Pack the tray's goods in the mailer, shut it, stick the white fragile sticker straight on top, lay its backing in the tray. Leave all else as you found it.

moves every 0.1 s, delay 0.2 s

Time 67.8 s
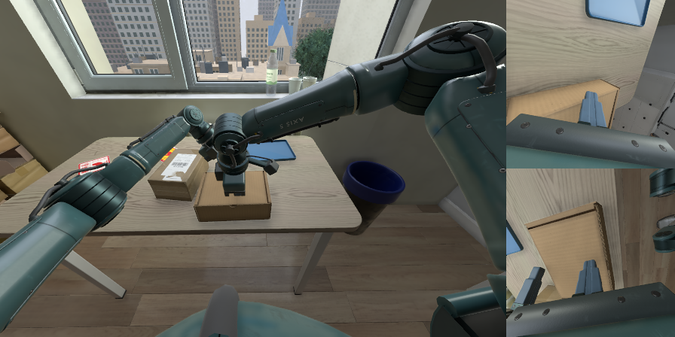C538 R489587333499596528504528404000e559508310 L485589366558581497581442487000e427557298 E492538

R523478510518501501500 L467482468500496502500
R518479515517501501500 L466482467500495501500
R514481520517501500540 L466484467500495501500
R508482525518501500540 L466483466500495501500e460498474
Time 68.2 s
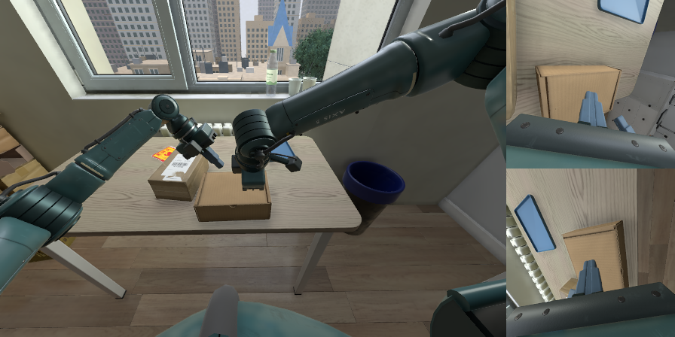C538 R499577337498586551503551414000e568498303 L472580354556583501583444492000e409559292 E492538

R503483529518500500540 L468484465499496502500
R498483532518500500534 L471487463499495502500
R497483534518501501500 L475490460499494502500
R496484534518501501500 L479493455500493502500
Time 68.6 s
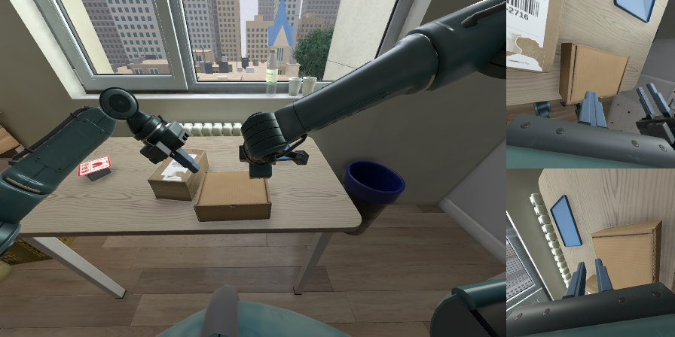C538 R502570348498570571503571430023e570495301 L458573340554584506584446498000e392558281 E492538

R496484534518500500500e488502504 L483495453500493502500
R496483534518500500500e487503504 L485496453499493502500
R496484531517500501500e489505505 L487497459499493502500
R498491519510500501500 L493499474
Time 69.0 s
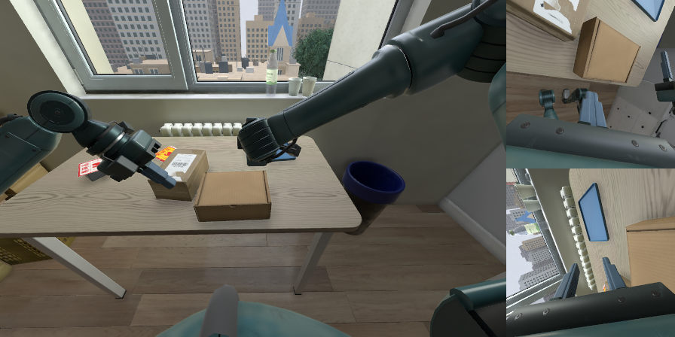C538 R500563363498549587502587451043e566496302 L450570321550586512586449507000e379558266 E492538

R499496507504500500500
hold
L500500501500500500500
hold
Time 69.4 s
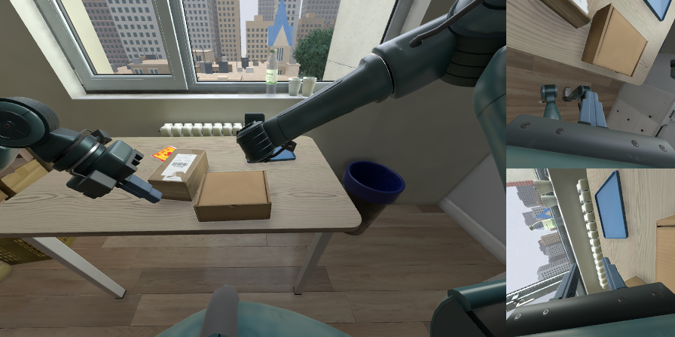C538 R500559370497537593501593463043e563498304 L447570312548586514586450512000e373556256 E492538

hold
B502502507
B506504518
B510507532
